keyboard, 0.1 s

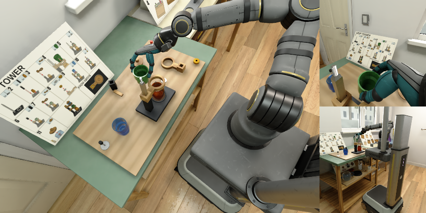R -108 524 396, -26 79 -55, -91 -1 42, 51, tips 13 7 105, 17 71 105, 4 71 105. Base. Camera 1486, -7 90 43, 100 8 0

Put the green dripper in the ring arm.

> d9 f3 s1 x15
